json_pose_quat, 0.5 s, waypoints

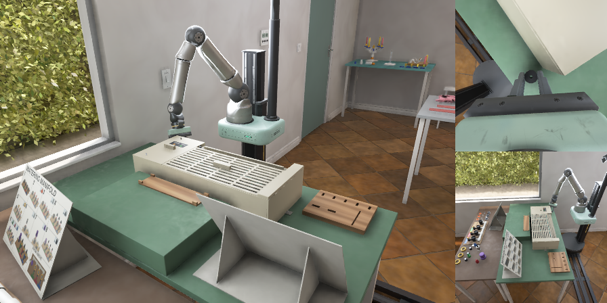R 391 -126 21, 18 29 -94, 84 -54 0, 26. Base. Camera 1563 928 688, -76 -51 -40, -54 84 -2
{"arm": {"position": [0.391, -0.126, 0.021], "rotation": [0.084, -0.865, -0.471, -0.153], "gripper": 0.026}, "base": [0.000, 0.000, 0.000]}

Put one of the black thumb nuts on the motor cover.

{"arm": {"position": [0.408, -0.113, 0.166], "rotation": [0.093, -0.811, -0.560, -0.140], "gripper": 0.000}}
